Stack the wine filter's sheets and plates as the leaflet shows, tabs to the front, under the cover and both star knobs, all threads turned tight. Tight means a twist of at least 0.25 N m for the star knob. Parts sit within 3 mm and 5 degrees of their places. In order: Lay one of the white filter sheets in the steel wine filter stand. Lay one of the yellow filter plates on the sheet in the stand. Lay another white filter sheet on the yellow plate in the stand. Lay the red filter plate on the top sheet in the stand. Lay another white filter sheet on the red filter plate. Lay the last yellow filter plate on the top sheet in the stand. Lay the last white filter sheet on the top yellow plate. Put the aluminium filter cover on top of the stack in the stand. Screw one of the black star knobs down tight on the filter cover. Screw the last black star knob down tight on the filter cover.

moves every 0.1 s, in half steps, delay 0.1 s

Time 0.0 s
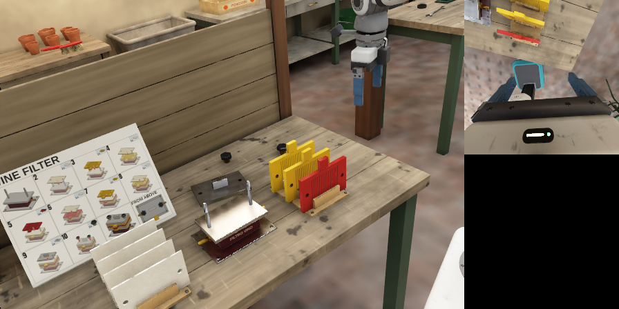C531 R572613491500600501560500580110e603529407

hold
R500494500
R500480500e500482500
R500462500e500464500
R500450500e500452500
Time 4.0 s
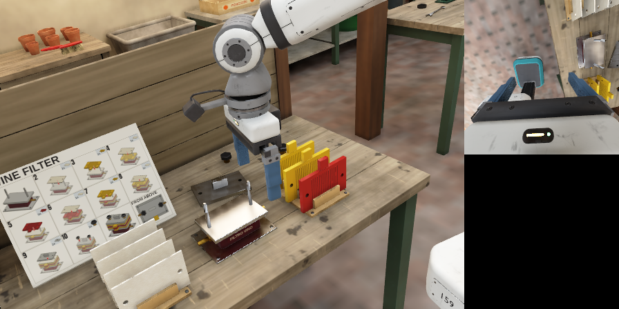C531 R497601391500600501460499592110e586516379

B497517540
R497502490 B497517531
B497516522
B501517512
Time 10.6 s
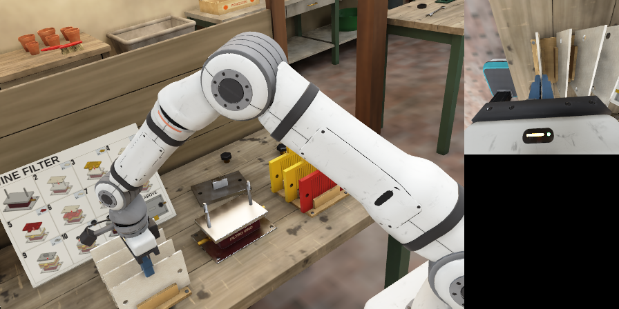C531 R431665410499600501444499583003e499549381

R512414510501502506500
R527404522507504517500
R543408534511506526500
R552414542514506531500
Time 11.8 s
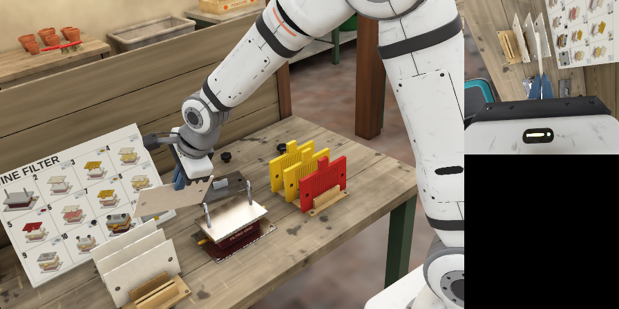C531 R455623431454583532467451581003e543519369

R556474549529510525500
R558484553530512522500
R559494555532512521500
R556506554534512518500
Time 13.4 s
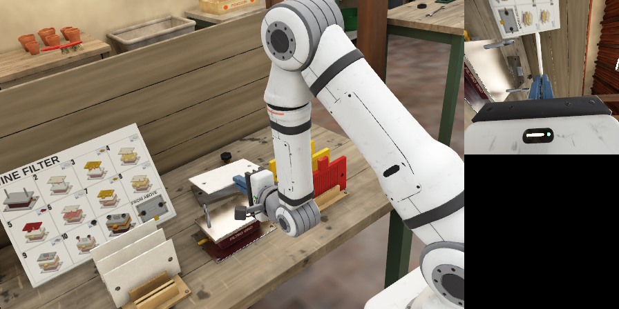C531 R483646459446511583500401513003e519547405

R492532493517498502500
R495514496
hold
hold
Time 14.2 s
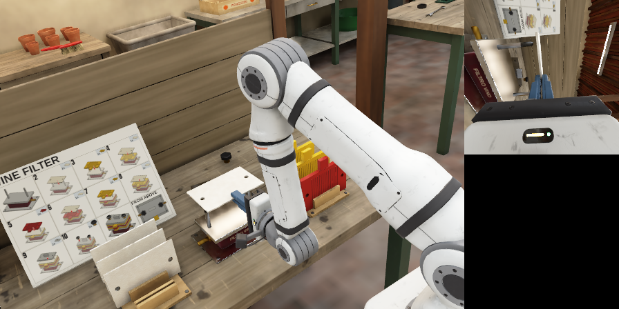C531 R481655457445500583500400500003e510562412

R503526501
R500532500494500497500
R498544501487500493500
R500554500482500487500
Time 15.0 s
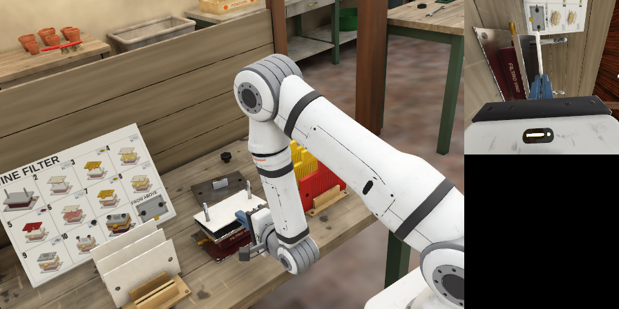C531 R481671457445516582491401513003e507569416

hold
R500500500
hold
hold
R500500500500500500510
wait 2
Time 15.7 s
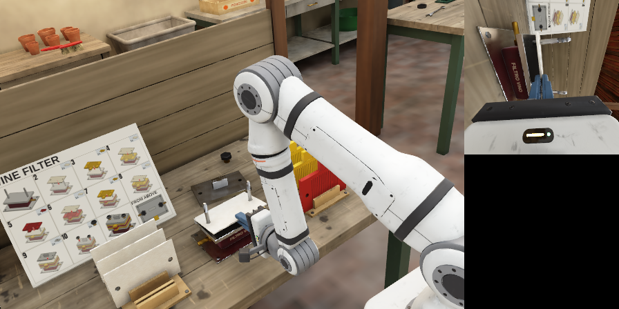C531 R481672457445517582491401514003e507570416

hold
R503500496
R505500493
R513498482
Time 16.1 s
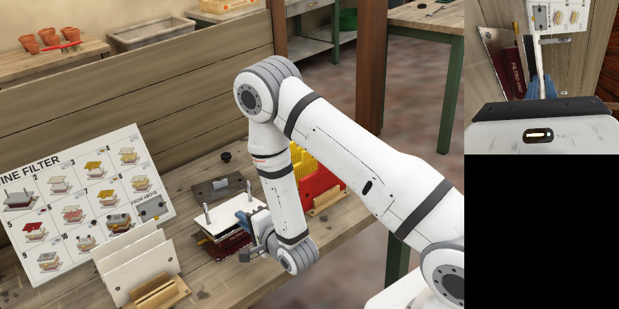C531 R481672457445517582491401514013e507570416

R520498474
R530490475495502496500
R541482492487506489500
R550468512481508485500
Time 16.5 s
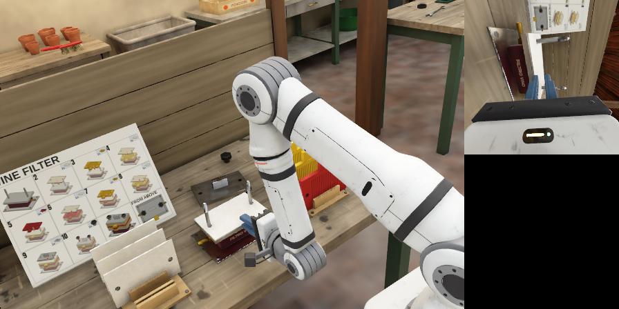C531 R485672453445518582490402515013e507569416

R554462528476510481500
R554458537474512480500
R551458541474512480500
R549460542474510482521
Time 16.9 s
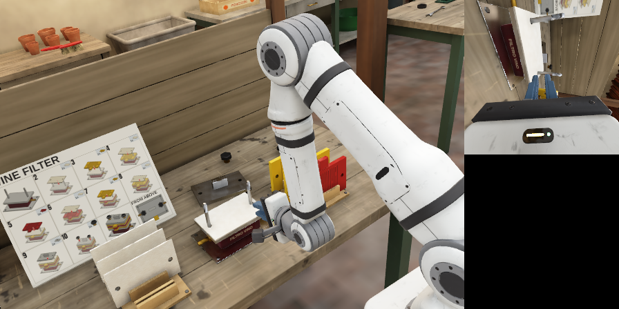C531 R495665457454537581480407531013e521550412

R546462543475508484500
R543464543475506484500
R541466544475506484500
R537470544474504485500
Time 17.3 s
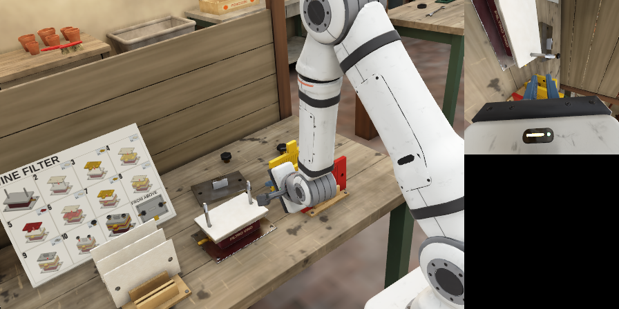C531 R505657466464555576471417547022e537535403

R535472545474504485500
R535474545473502483500
R535476545473500483500
R533478546471498484500
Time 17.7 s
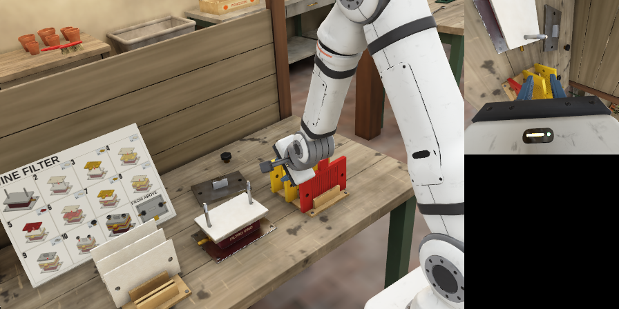C531 R512651475473571565464430562034e547528397

R533482546468498483500
R533484546468498483500
R533486544466496484500
R533488544466496484500
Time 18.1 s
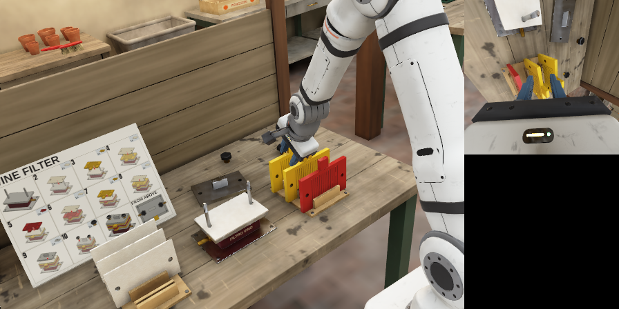C531 R519647484482586548456449574034e551528398

R533490544466496484500
R533492541465496485500
R535494540463494486500
R533496537465494485500
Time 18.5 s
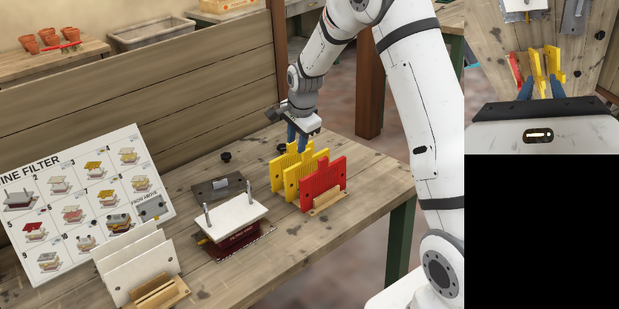C531 R526645493490596526449473582034e552533407

R529498530468496487500
R523498522476498490500
R517498516484498495500
R509498509492498498500
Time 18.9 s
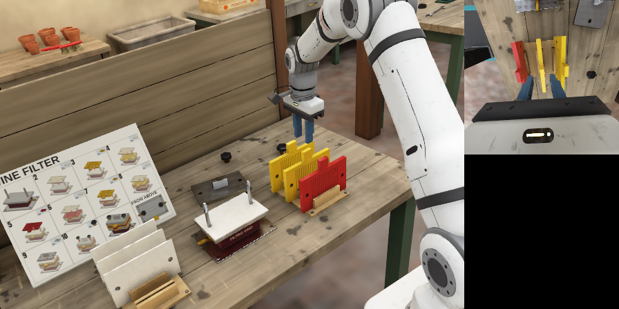C531 R532644500498600504445496584034e552542418

hold
R499500498499500498500
hold
hold
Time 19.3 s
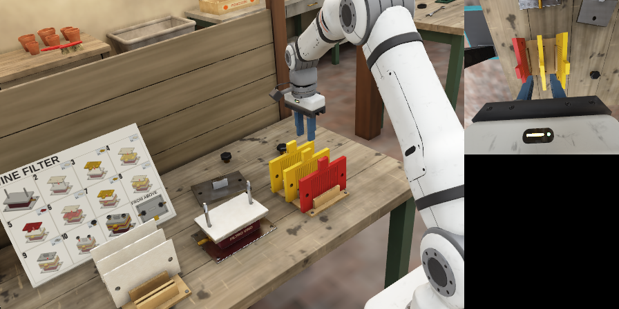C531 R533644501500600500445500583034e552544420

R500530504
R501558506503498501500
R502572504
R501560502500498500500
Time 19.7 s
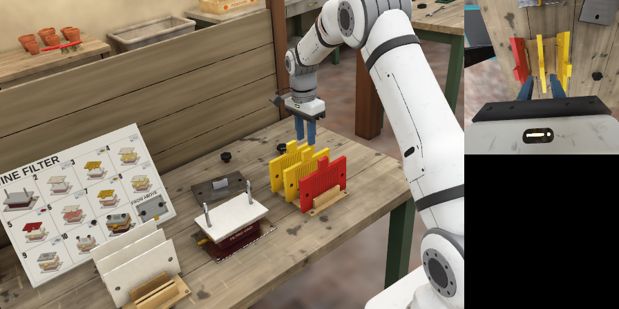C531 R533650501500600500444500583034e552546422

R500544500
R499532503
R500516500
hold
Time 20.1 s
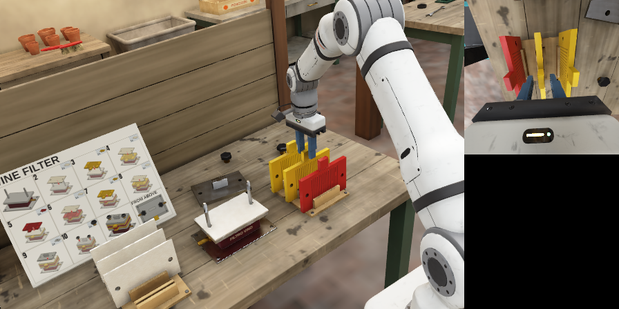C531 R533660502500600500444500583034e551550426

hold
R500500500500500500466
hold
hold
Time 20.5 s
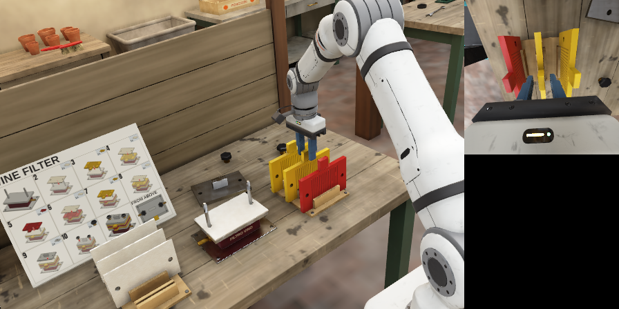C531 R533660502500600500444500583034e551551426

hold
hold
hold
hold
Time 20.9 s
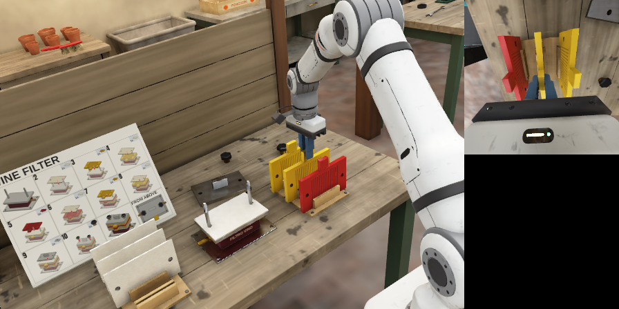C531 R533660502500600500444500583012e551551426

hold
R500496500
R500482500
R500462500
R497432499505500502500
R493410495508500502500
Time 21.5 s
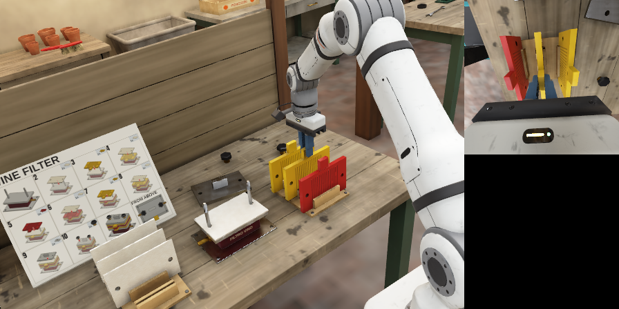C531 R533657502500600500444500583011e551549425

R485402490519502506500
R479408482530502509500
R474416477536502512500
R471420475537502514500
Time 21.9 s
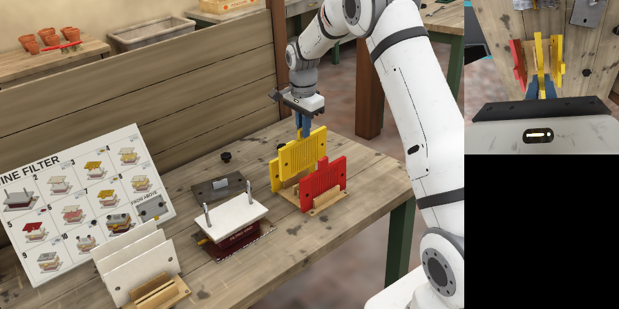C531 R531639500496599513445487582011e553537413

R468428474537502514500
R464434471535502515500
R462442468535500515500
R461448464536500517500
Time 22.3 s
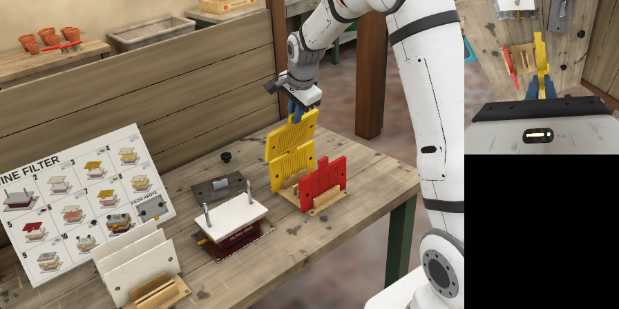C531 R524625495487592538448461576011e555525395

R460454460537500519500
R457460457535498520500
R455470454534498521500
R452480453534498521500
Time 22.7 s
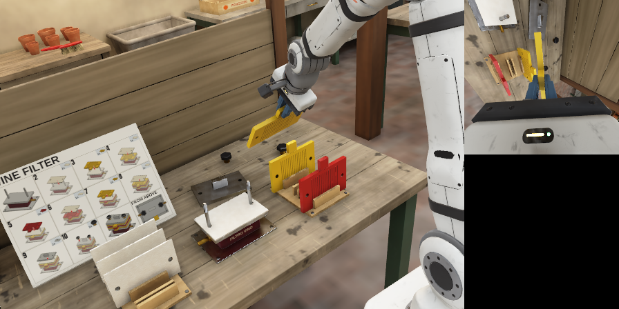C531 R516615487476576560455437563011e558519380

R449492448533496523500
R445502443531494524500
R442512443528494523500
R447522444525494521500
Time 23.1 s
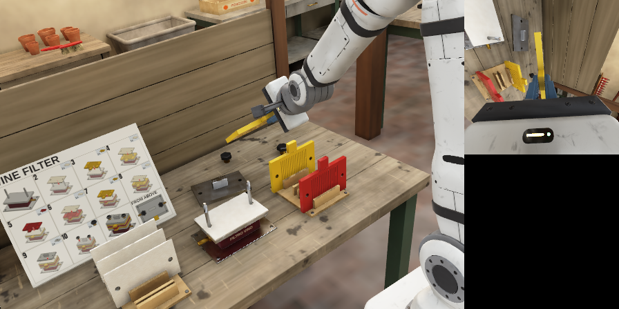C531 R506613476464556574465418545011e558517372

R451534447522494520500
R455544449522492520500
R457554453519494519500
R458560455518494517500
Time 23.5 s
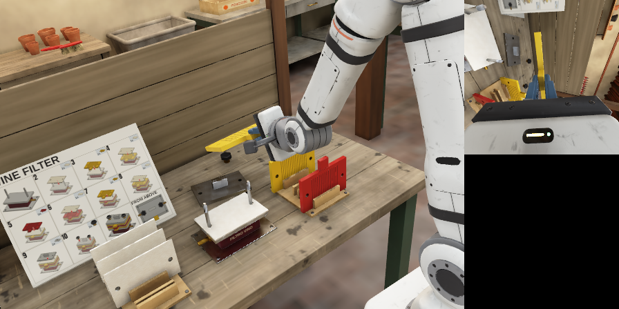C531 R496620465454537581476407529011e551519377

R462564459517494516500
R468570465517494516500
R473574471517494516500
R478578476517496516500
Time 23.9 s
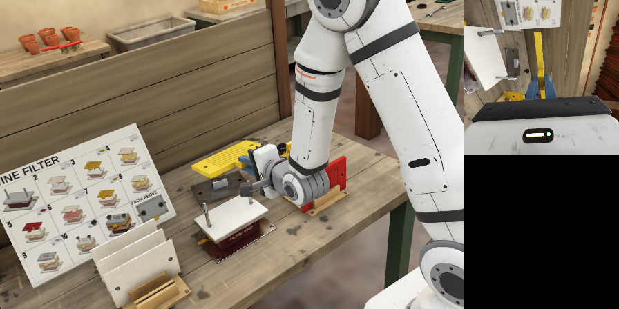C531 R488633457447522582486402517011e534530392

R484574483517498516500
R489566488517498516500
R496548493516500512500
R500532496511500508500
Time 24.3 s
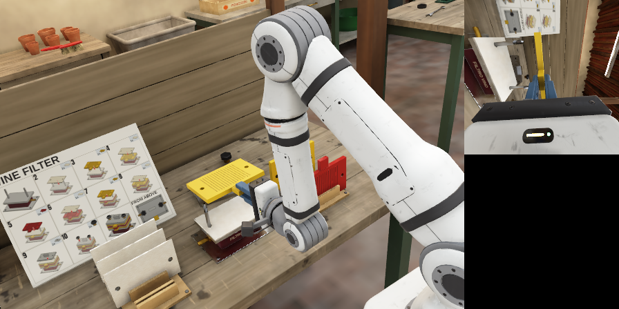C531 R485648453444507583496400505011e515551407

R501514497506500503500
hold
hold
hold
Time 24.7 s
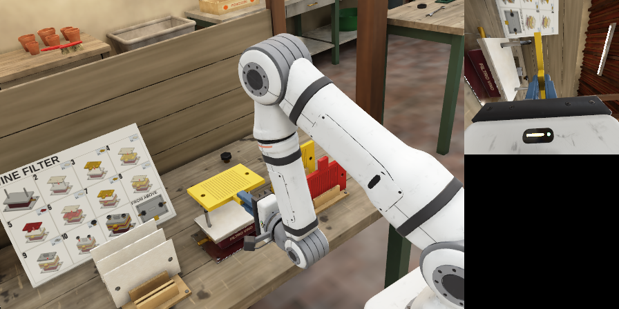C531 R485652452444501583500400501011e510560412

hold
R500510500501500502500
R500522500504500503500
R500528500
R500530500
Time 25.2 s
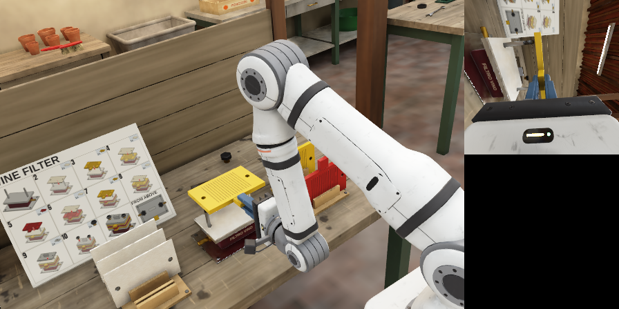C531 R485655452444499583500400500011e509562413

R500536500499500498500
R500548500496500497500
R500558500495500498500
R499560498495500498500
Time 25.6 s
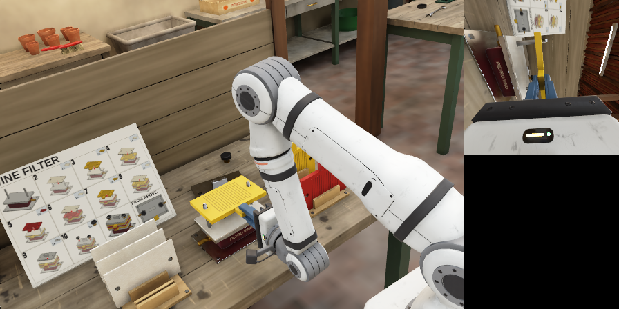C531 R485664453444501583499400501011e506570416

R499548498496500497500
R500530500
hold
hold
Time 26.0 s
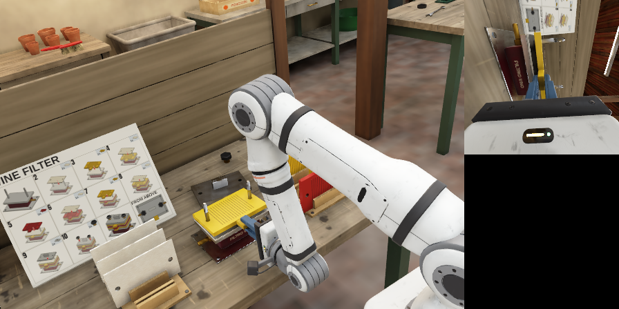C531 R485672452444504583498400504011e504579418

R500498500
hold
hold
R500500500500500500517
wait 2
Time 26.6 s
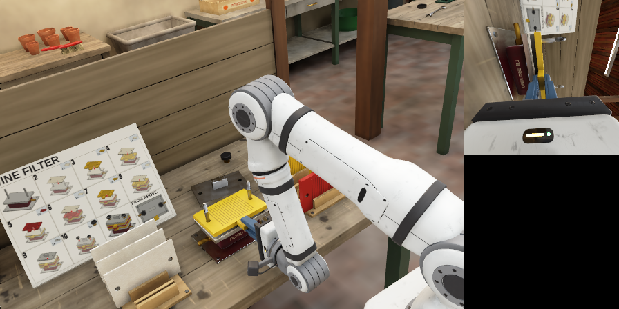C531 R485673452444505583497400504012e504579419

hold
hold
hold
R498498496
R494498492
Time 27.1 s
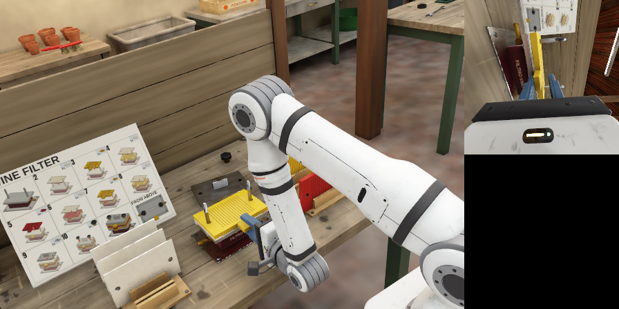C531 R485673452444505583498400504028e504579419

R485498481
R478500471
R472494465498500501500
R470482466496500500500
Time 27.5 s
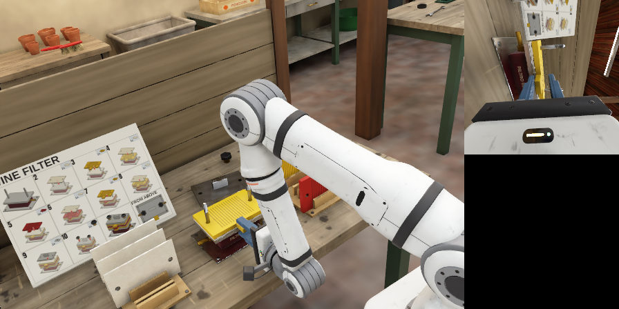C531 R481673448444505583498400504028e500579415

R475454475487500500500
R484424486478500501500
R490400494470500503500
R491394496468498504500
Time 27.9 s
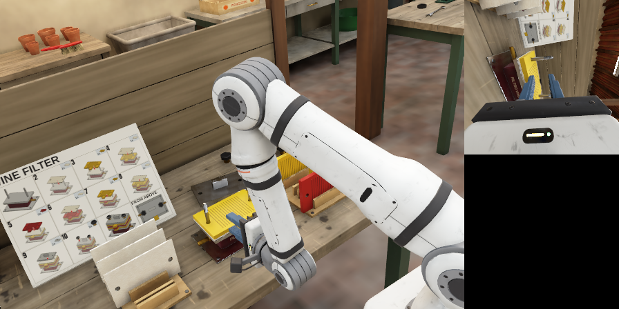C531 R477662444444513582498401515028e499566404

R486398494468496504500
R480408492468496504500
R473418492470494503497
R468428490470492500500
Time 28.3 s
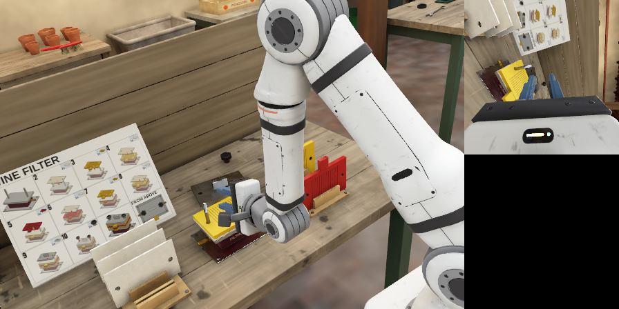C531 R473642443442529576500407537028e519536389

R463440490470492498500
R459450488470492495500
R458462484468492492500
R454470482468490487500
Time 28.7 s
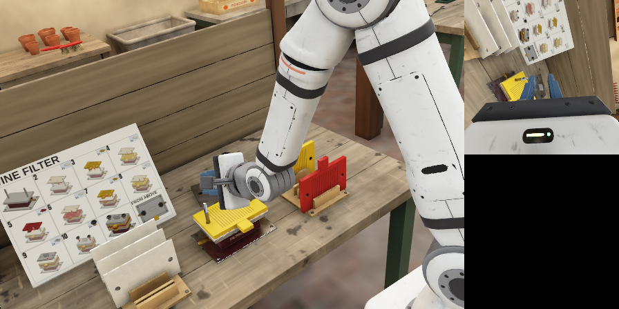C531 R466630440438545565496416554025e536523376

R451480481468488483500
R448492480469488480500
R448502478470488478500
R448510478471490475500
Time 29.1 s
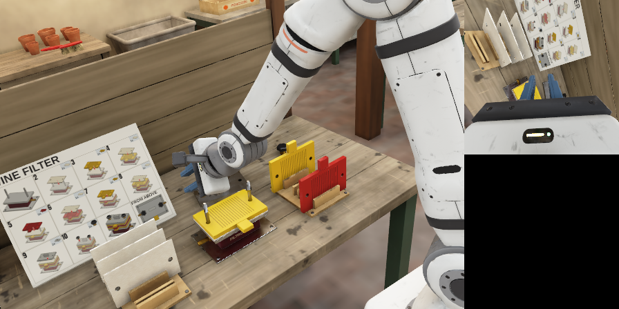C531 R456627437441564548483431570025e541520371

R449518477471490472500
R448524475472490469500
R447528474474490468500
R450532475474490468500
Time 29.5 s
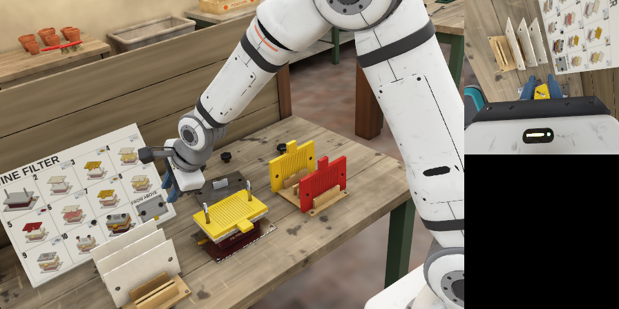C531 R446630432453583530466451580025e535523374

R450538475476492468500
R450544475478492467500
R449548473480492467500
R452552474482492466500
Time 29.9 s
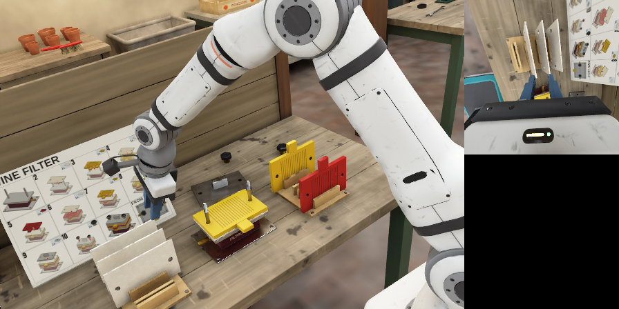C531 R435639427472595513452474584025e521531379

R453552475484492466500
R456550476486494469500
R463542481490496476500
R477528487494498485500
